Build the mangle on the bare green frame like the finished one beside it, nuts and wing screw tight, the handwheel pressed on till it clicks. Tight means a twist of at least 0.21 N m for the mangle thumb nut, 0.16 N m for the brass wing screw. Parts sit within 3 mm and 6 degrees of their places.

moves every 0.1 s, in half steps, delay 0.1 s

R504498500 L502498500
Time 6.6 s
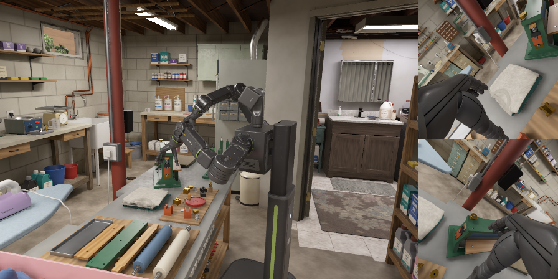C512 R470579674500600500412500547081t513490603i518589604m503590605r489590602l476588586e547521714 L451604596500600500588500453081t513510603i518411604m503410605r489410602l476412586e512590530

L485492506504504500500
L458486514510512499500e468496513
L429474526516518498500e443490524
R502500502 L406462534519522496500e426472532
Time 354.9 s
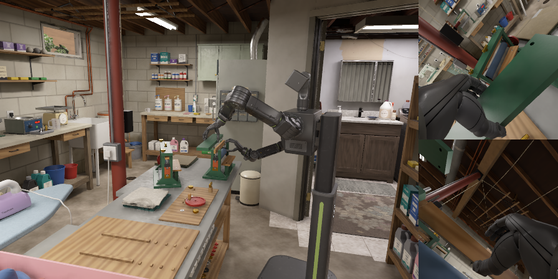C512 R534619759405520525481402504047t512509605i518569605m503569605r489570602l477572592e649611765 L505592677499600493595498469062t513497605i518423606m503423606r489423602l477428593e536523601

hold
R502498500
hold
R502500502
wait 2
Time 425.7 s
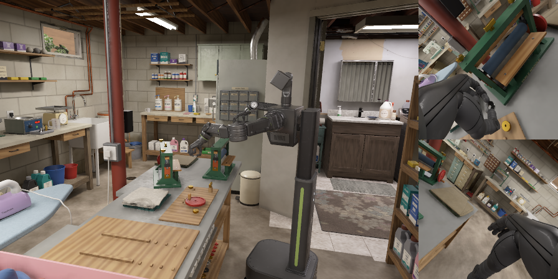C512 R566593866482598495403483516080t513493604i517586605m503585605r489586602l477585587e664561833 L480619687503600502599497490008t515476591i515448591m505463555r491465548l482465543e535568615

L544454650504544500500
L546456650504544500500e444494590
L550460650504544498500e445478601
L552462650502544500500e448462605
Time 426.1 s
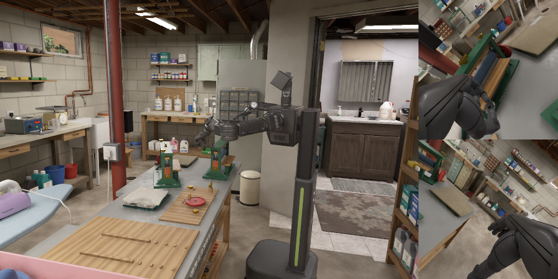C512 R566593866482598495403483516080t513493604i517586605m503585605r489586602l477585587e664561833 L487612712504600502594497466008t515476591i515448591m505463555r491465548l482465543e526569629

Re496500502 L554464649502546500500e456464610
L556466647502546500500t499496499i501506498e464470613
L560470647504546500500
L562476648504546500500
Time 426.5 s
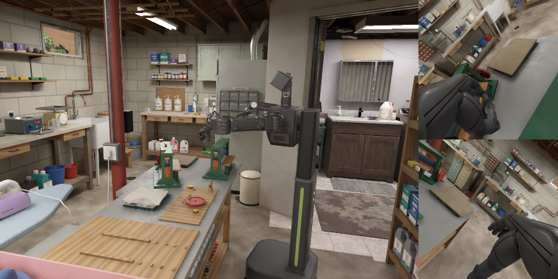C512 R566593866482598495403483516080t513493604i517586605m503585605r489586602l477585587e664562833 L494606734504600501584497446008t515476591i515448591m505463555r491465548l482465543e518563646

L566482648504546500500
L569488646504546500500
L571492644504546500500e504502631
L575498643504546500500e512504626
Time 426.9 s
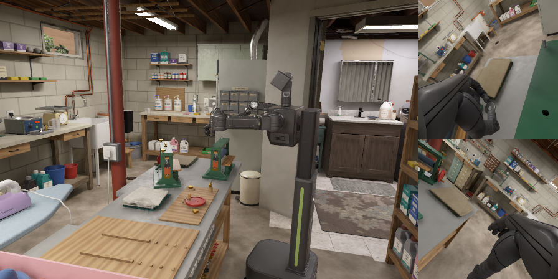C512 R566593866482598495403483517080t513493604i517586605m503585605r489586602l477585587e664562833 L504603758504600501568498427008t514476591i515449592m505463555r491465548l482465543e515562666

L575504641504546500500e522504631
L576512633504544500500
L571516622504540502500
L561518601504534502500
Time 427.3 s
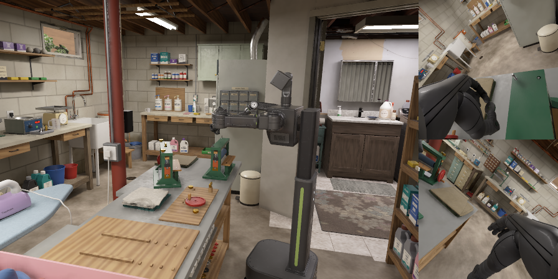C512 R566593866482598495403483517080t513493604i517586605m503585605r489586602l477585587e664561833 L517603784505600501544498410008t514476591i515449592m505463555r491465548l482465543e518563687

L550516578504528502500
L531512548
L516506522
hold
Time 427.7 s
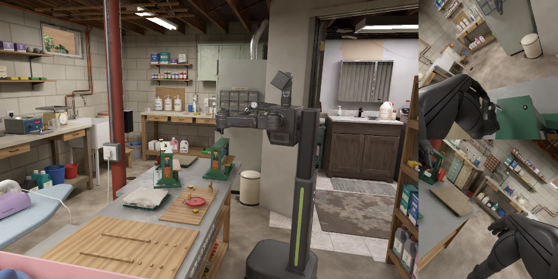C512 R566594866482598495403483516080t513493604i517586605m503585605r489586602l477585587e664561833 L526606799504600501528500404008t514476591i515449592m505463555r491465548l482465543e523565701

hold
hold
hold
hold
hold
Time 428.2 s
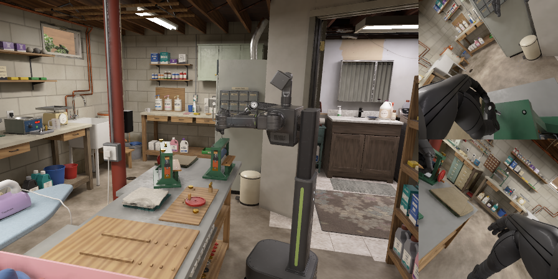C512 R566593866482598495403483516080t513493604i517586605m503585605r489586602l477585587e664561833 L526606800504600501527500404008t514476591i515449592m505463555r491465548l482465543e524565702

L501498494
hold
Lt501495497i501504498
hold
hold
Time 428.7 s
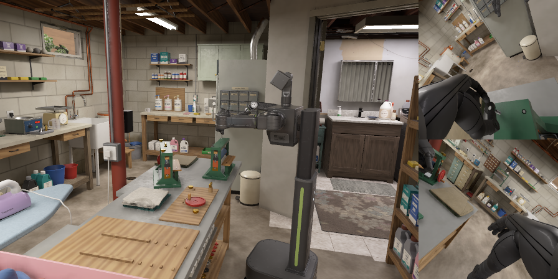C512 R566593866482598495403483516080t513493604i517586605m503585605r489586602l477585587e664561833 L526606800504600502527500404008t514476591i515449592m505463555r491465548l482465543e523565701

L500502496497502492500
L500504496494502483500
L500506498494502483500
L500508498495500489500
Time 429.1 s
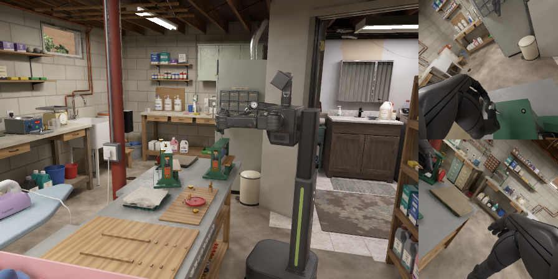C512 R566593866482598495403483516080t513493604i517586605m503585605r489586602l477585587e664561833 L526606800507600500527498404008t515476591i516448592m505463555r491465548l482465543e524566702

L502508498
L502510496
L502510496
L500508496
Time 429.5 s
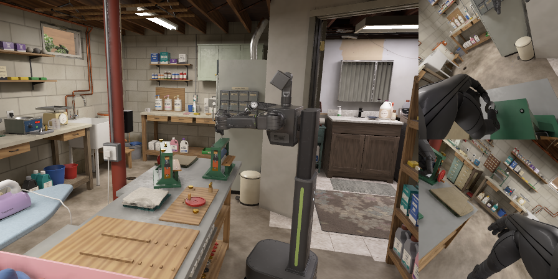C512 R566593866482598495403483516080t513493604i517586605m503585605r489586602l477585587e664561833 L527608800512599498526495404008t515476591i516448592m505463555r491465548l482465543e524567703

L500506496
hold
hold
hold
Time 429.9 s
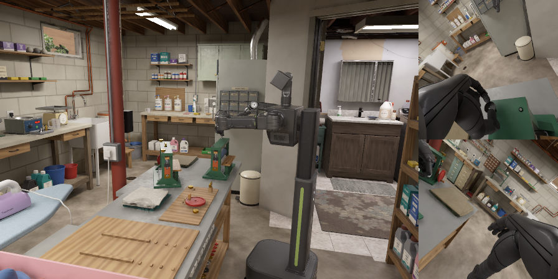C512 R566593866482598495403483516080t513493604i517586605m503585605r489586602l477585587e664561833 L527609800512599498526495404007t515476591i516448592m505463555r491465548l482465543e524568703

L502502496
L502508496
L500514496
L500516498
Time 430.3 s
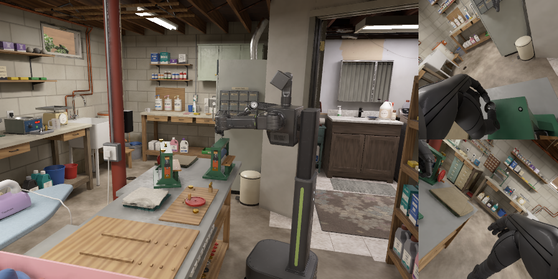C512 R566593866482598495403483516080t513493604i517586605m503585605r489586602l477585587e664561833 L527610800512599498526495404007t515476591i516448592m505463555r491465548l482465543e524568703

L500516498
L502514496
hold
L502504496
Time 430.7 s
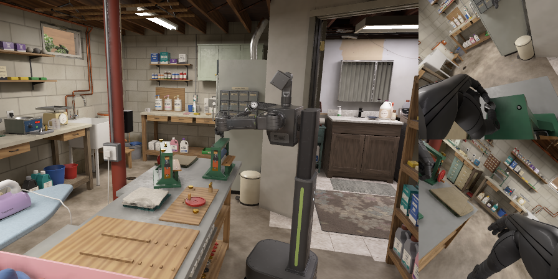C512 R566593866482598495403483516080t513493604i517586605m503585605r489586602l477585587e664561833 L527612800512599498526495404007t515476591i516448592m505463555r491465548l482465543e524570703

hold
hold
hold
Lt500498500i500503499
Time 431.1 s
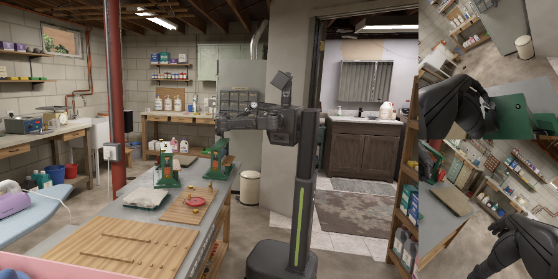C512 R566593866482598495403483516080t513493604i517586605m503585605r489586602l477585587e664561833 L527613800512599498526495404007t515476591i516448592m505463555r491465548l482465543e524570703

Lt501500500i500501500
Lt500501500i500499500
Lt500502500i500498500
Lt499503500i500497500
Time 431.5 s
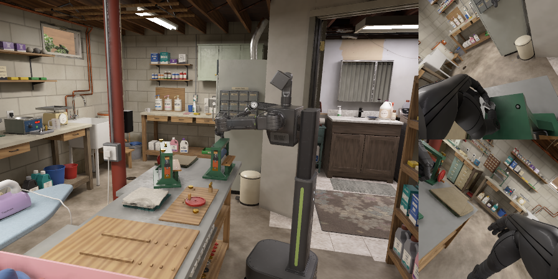C512 R566593866482598495403483516080t513493604i517586605m503585605r489586602l477585587e664561833 L527613800512599498526495404008t515476591i516448592m505463555r491465548l482465543e524570703

Lt499506501i499492500m500500503r500501503l500500502
Lt499504500m500500505l500502504
Li499495499m500500505l500501503
Lt500500499m500500505r500500502
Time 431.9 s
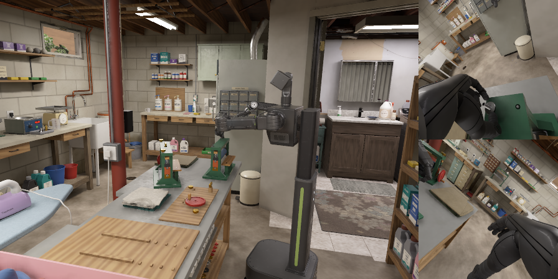C512 R566593866482598495403483516080t513493604i517586605m503585605r489586602l477585587e664561833 L527613800512599498526495404017t514481591i515441592m505463557r491466550l482466545e524570703

Ll500500501
Li499500500r500500502
Ll500500501
Lr500500502l501500501
Ll501500501
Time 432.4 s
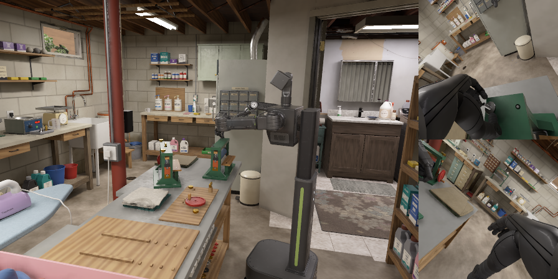C512 R566593866482598495403483516080t513493604i517586605m503585605r489586602l477585587e664561833 L527613800512599498526495404017t514482590i514440591m505463562r491466552l481466547e524570703

Lr500500502
Ll500500501
hold
L500488496e500488502
L500476496
L500460496
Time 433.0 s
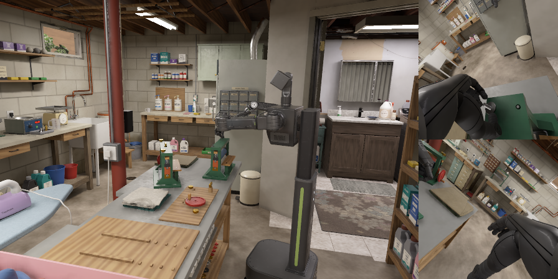C512 R566594866482598495403483516080t513493604i517586605m503585605r489586602l477585587e664561833 L527612800512599498526495404017t514482590i514440591m505463562r491466555l482466549e524570703

L500452498
L502462498
hold
L502490496
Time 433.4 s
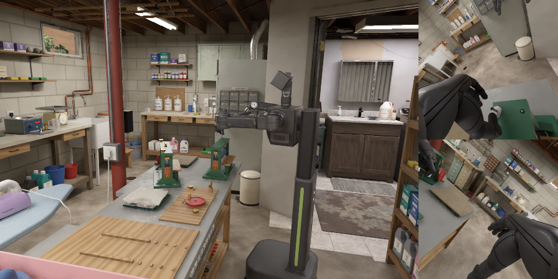C512 R566593866482598495403483516080t513493604i517586605m503585605r489586602l477585587e664561833 L527606800512599498526495404017t514482590i514440591m505463562r491466555l482466549e524566703

L500496496
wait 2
Lt500500501i500499502
Lt500505507i499493509
Lt500515513i498483513
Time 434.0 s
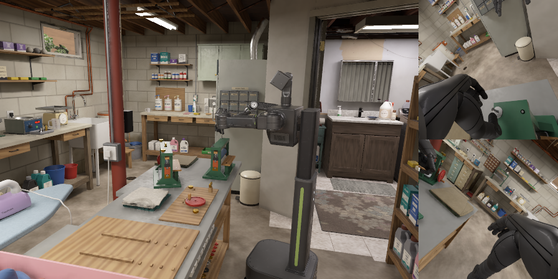C512 R566593866482598495403483516080t513493604i517586605m503585605r489586602l477585587e664561833 L527606800512599498526495404018t514482591i514439593m505463562r491466555l482466549e524565703

Lt500524512i499477510
Lt499522506i500482504
Lt499514500i501489499
Lt499507499
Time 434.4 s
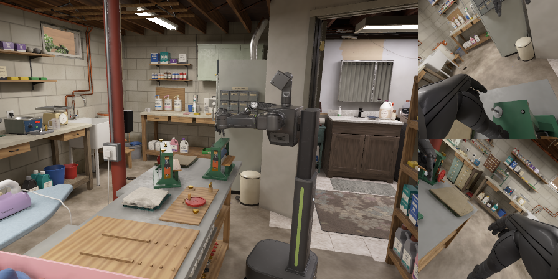C512 R566593866482598495403483516080t513493604i517586605m503585605r489586602l477585587e664561833 L527606800512599498526495404055t514506605i512414605m505463562r491466555l482466549e524565703

hold
hold
hold
L474492483500492502500t500489501i500505501l501501501
L446488464502482502500t500484502i500511502
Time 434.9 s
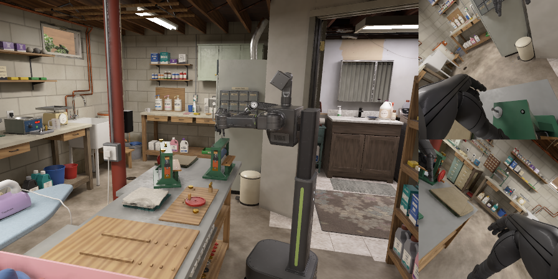C512 R566593866482598495403483516080t513493604i517586605m503585605r489586602l477585587e664561833 L527606800512599498526495404061t513511603i513411604m505463562r491466555l482466549e524565703

L416488439502472504500t500484501i500511501
L403494415502466504500t500486500i500512500e470494428
Re496500502 L399504394499464506500t500495500i500511500e468494408
L404514379500462504500t500495500i500510500e469496394
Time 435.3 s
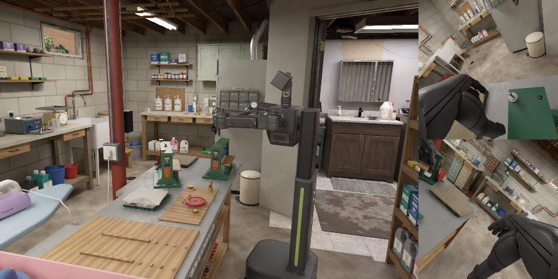C512 R566593866482598495403483516080t513493604i517586605m503585605r489586602l477585587e664561833 L515604793510599500538496408037t513493605i513424605m505463562r491466555l482467550e521565695

L416524370500464504500t500496500i500503500
L424530365498464504500t500490499i500505500m500500498r500500498l500500498
L433538360498466504500t500498500i500502500m500500501r501500500l500499500
L441544357498468504500t500499500i500506500m500501500l500499500
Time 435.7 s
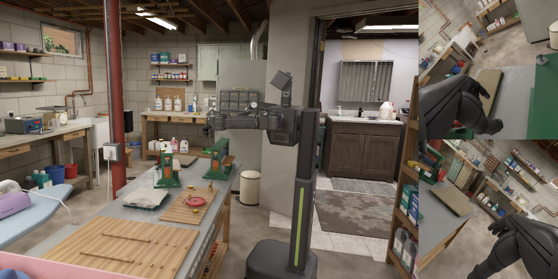C512 R566594866482598495403483516080t513493604i517586605m503585605r489586602l477585587e664561833 L502607776508600502555497416027t513488604i513432605m505463562r491466555l482467550e516565677

L447546355498470504500t500503501i500500499m500500501r500500501l500500501
L453550354498470502500t500502500i500499500e513516383
L457552355498470502500e518510389
L461554355498470502500
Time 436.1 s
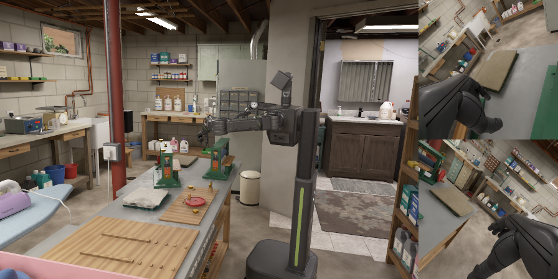C512 R566593866482598495403483516080t513493604i517586605m503585605r489586602l477585587e664561833 L491615750505600502570498429024t513486605i513435605m505464562r492466555l482467550e516568657

L463556355498472502500
L465558355498472504500
L468560354496472504500
L472562354498472504500
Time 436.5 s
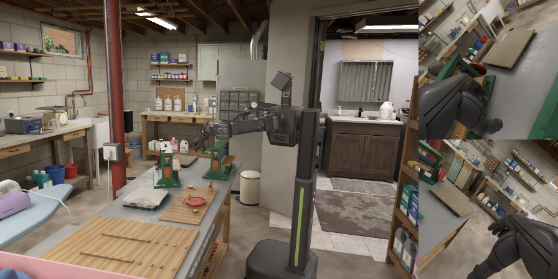C512 R566593866482598495403483516080t513493604i517586605m503585605r489586602l477585587e664562833 L485623730504600502580498440026t513487604i513434605m505463562r492466555l482467550e521571639

L474562354498472502500
L474562354498474502500e549498423
L476564355498474502500
L477564357498474502500
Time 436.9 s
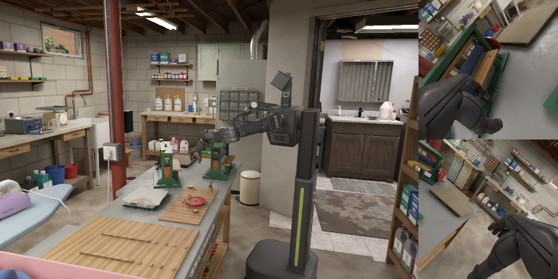C512 R566593866482598495403483516080t513493604i517586605m503585605r489586602l477585587e664562833 L479635704502600501589499455026t513487604i513434605m505463562r492466555l482467550e529572624

L481562363498474502500
L482556373498476504500
L485546394498480504500
L489538416498484502500
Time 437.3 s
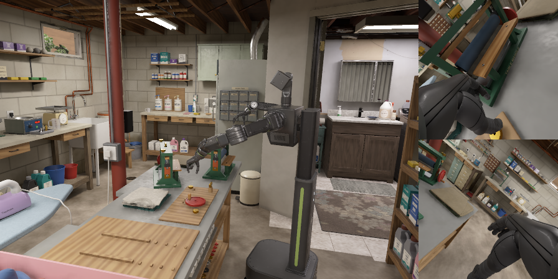C512 R566593865482598495403483516080t513493604i517586605m503585605r489586602l477585587e664561833 L476645682501600501595499468026t513487604i513434605m505463562r492466555l482467550e536572615

L494524447
hold
hold
hold
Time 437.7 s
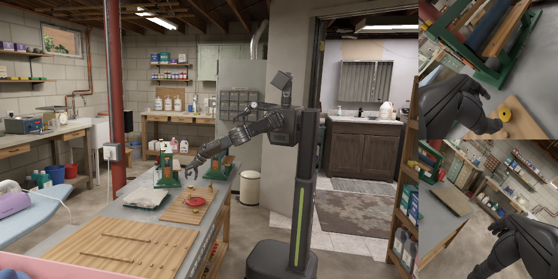C512 R566593865482598495403483516080t513493604i517586605m503585605r489586602l477585587e664561833 L474650672500600500597500474026t513487604i513434605m505463562r492466555l482467550e539572612

L502498498
hold
L502498498
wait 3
L502518502
L504538504
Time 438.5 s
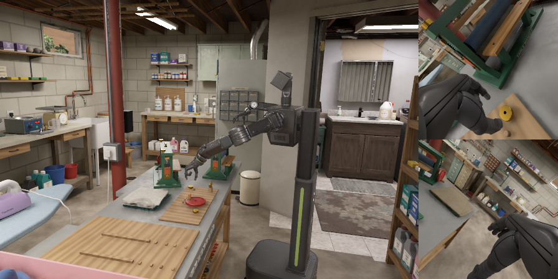C512 R566593866482598495403483516080t513493604i517586605m503585605r489586602l477585587e664561833 L474650671500600500597500475026t513487604i513434605m505463562r492466555l482467550e539571612

L504554504
L504558502
L502550500
L504540500
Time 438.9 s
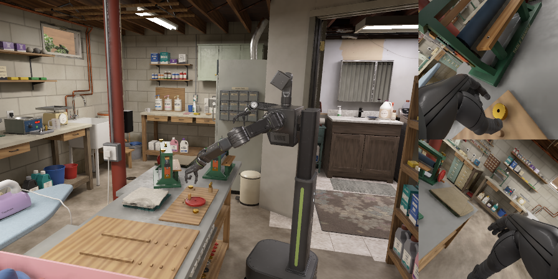C512 R566593866482598495403483516080t513493604i517586605m503585605r489586602l477585587e664561833 L474657671500600500597500475026t513487604i513434605m505463562r492466555l482467550e537575614

L504526498
hold
hold
hold
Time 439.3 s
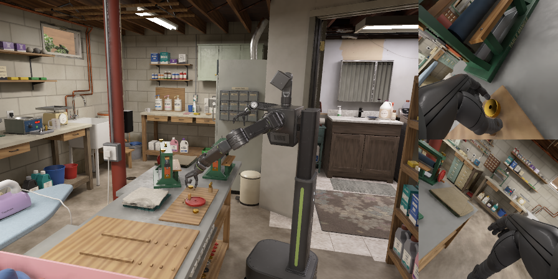C512 R566593865482598495403483516080t513493604i517586605m503585605r489586602l477585587e664561833 L474662672500600500597500475026t513487604i513434605m505463562r492466555l482467550e537577616

hold
Lt500497500i500503500
Lt500495500i500505500
Li500505500
Lt500496500i500506500
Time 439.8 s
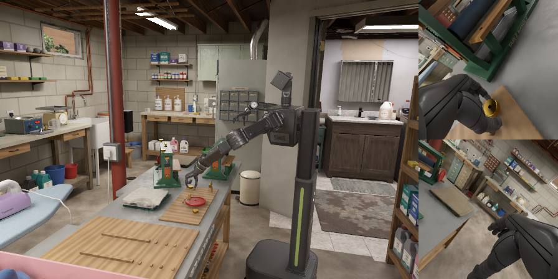C512 R566593866482598495403483516080t513493604i517586605m503585605r489586602l477585587e664561833 L474662672500600500597500475021t513484604i513438606m505463562r492466555l482467550e537577616

L500498500t500496500i500506500
Lt500496500i500506500
Lt500496500i500506500
Lt500498500i500504499
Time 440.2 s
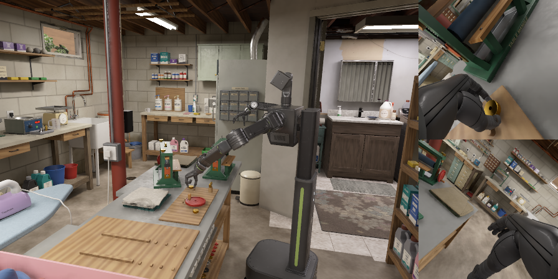C512 R566593866482598495403483516080t513493604i517586605m503585605r489586602l477585587e664561833 L474662672500600500597500475015t513481605i513443606m505463562r492466555l482467550e537577616

Lt500493498i501508497m500500498r500500499l500500499
Lt501488497i502512496m500500497r500500497l501500498
L502498498
L502490498t501487497m500500497l501500498
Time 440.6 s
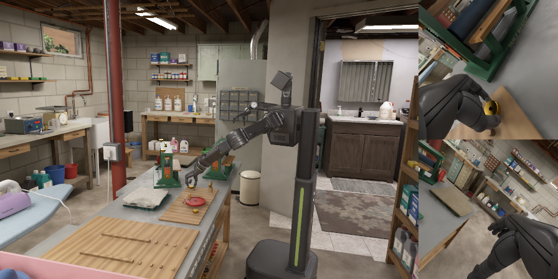C512 R566593866482598495403483516080t513493604i517586605m503585605r489586602l477585587e664561833 L474662672500600500597500475014t513480604i513445605m505463560r492466553l482467549e536577616

L502478498r500500498l500500498
L502462498m500500497r500500498
L502448500r500500498l500500498
L500440500
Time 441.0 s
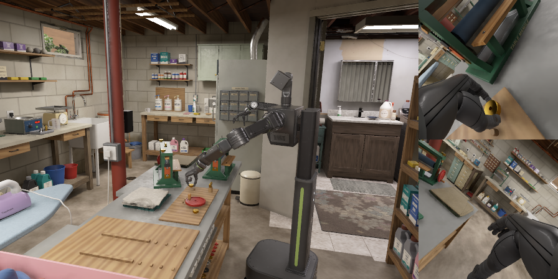C512 R566593865482598495403483516080t513493604i517586605m503585605r489586602l477585587e664561833 L474659672500600500597500475014t513480604i513444605m505463557r492466551l482467547e537576615

L500440498m500500498r500500498l500499498
L502456500
L502476498
Lm500500498r500499498l500499498
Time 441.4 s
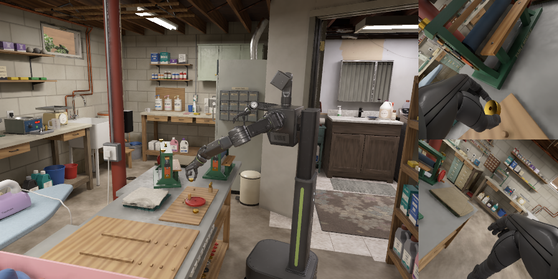C512 R566593865482598495403483516080t513493604i517586605m503585605r489586602l477585587e664561833 L474650672500600500597500475014t513480604i513444605m505463555r492466549l482466545e539572612

hold
hold
L512474517494502499500e491490507
L524450539486506498500m500499499r500499499
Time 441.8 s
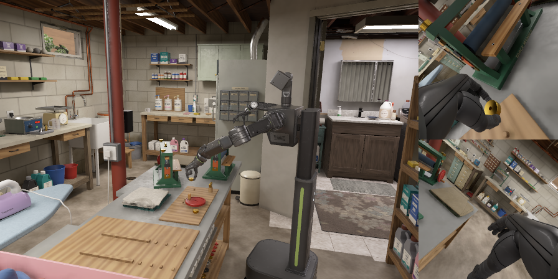C512 R566593865482598495403483516080t513493604i517586605m503585605r489586602l477585587e664561833 L474650672500600500597500475014t513480604i513444605m505463553r492465547l482465543e539572612

L538422560478512498500
L548404576472516497500
L555392584472522497500
L559386589472526497500
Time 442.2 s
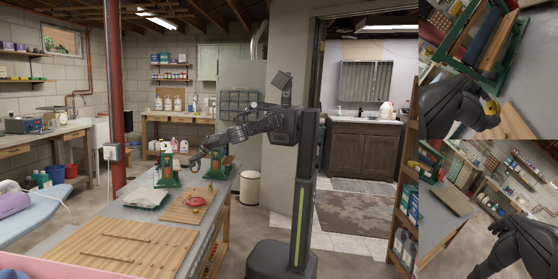C512 R566593865482598495403483516080t513493604i517586605m503585605r489586602l477585587e664561833 L480638681501599488595495469014t513480604i513444605m505462552r492465547l482465543e537570614

L563386591476532497500
L565386591480538500500e458474552
L566390594484544498500e458454552
Re498496500 L566394596490552499500e462434554
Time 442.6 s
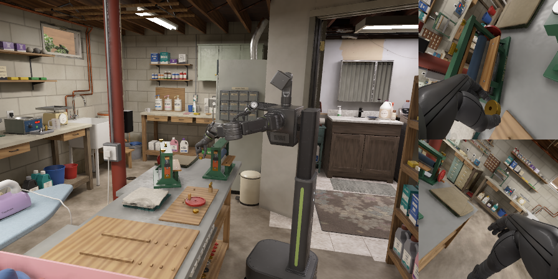C512 R566593866482598495403483516080t513493604i517586605m503585605r489586602l477585587e664561833 L489620695498597475588490453014t513480604i513444605m505462552r492465547l482465543e531567621

L566404596498558498500e471422549
L564418593504564496500e480426538
L559436589511566495500
L551454582517568494500
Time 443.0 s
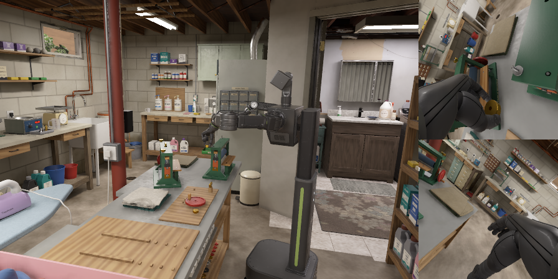C512 R566594866482598495403483516080t513493604i517586605m503585605r489586602l477585587e664561833 L499605711491596475569488428014t513480604i513444605m505462552r492465547l482465543e526556628

L542472573521564492500
L534486562521558492500
L525496551521548492500
L518502538517538494500
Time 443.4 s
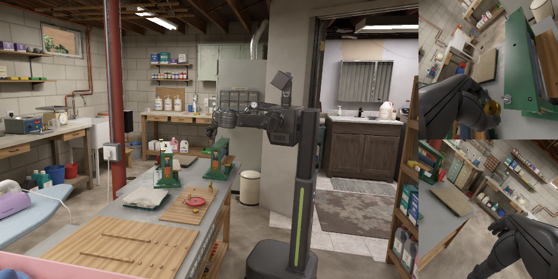C512 R566593866482598495403483516080t513493604i517586605m503585605r489586602l477585587e664561833 L506601723488599488540494408014t513480604i513444605m505462552r492465547l482465543e524553631

L512504523513524495500
hold
hold
hold
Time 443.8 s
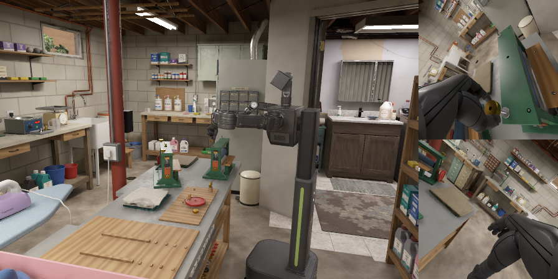C512 R566593866482598495403483516080t513493604i517586605m503585605r489586602l477585587e664561833 L508601727490599496527499404014t513480604i513444605m505462552r492465547l482465543e524555632

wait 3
L502502498
L502506498
L502508498
L502510498
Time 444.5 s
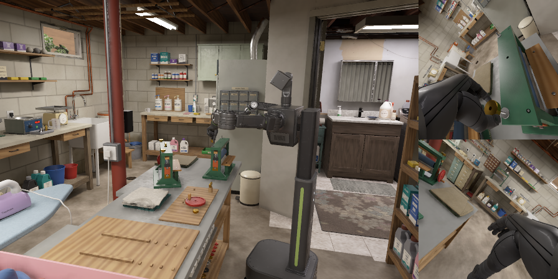C512 R566593866482598495403483516080t513493604i517586605m503585605r489586602l477585587e664561833 L508602727490599496527499404014t513480604i513444605m505462552r492465547l482465543e524555631

L502510498
L502510498
L502510498
L502510498
